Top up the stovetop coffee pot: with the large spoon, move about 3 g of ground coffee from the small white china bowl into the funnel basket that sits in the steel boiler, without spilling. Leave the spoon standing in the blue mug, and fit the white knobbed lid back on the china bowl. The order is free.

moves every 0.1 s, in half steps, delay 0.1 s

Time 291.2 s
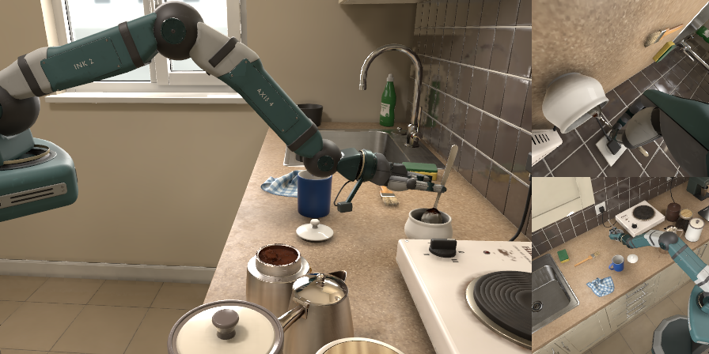C519 R584573448584505447550529582000t515540624i517552624m506545563e461499448

R501502504489496507500
R503502505489496509500
R503502503489496509500
R501502502489496509500
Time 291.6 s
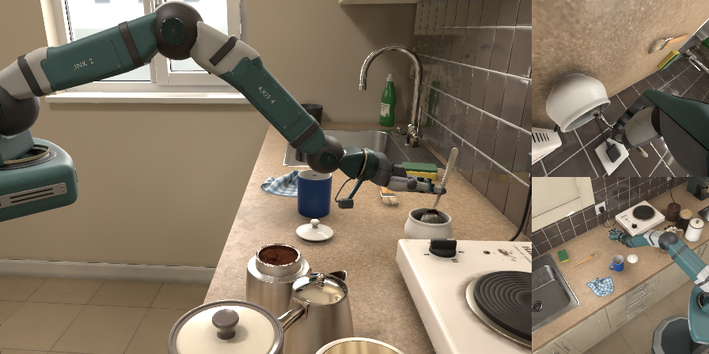C519 R585574449586506449546539580000t516540624i517552624m506545563e461498449

R501502504489496507500
R501502504489496507500
R501502504489496509500
R501502504491496510500
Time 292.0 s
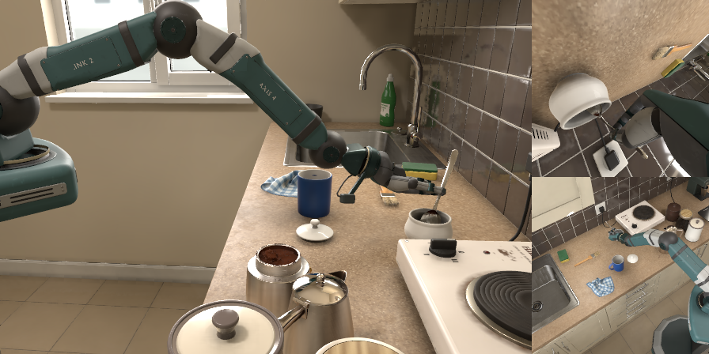C519 R585575450587507451541548578000t516540624i517552624m506545563e461498449

R501504504489496507500
R501504502489496507500
R501504502489496507500
R501502504489494507500
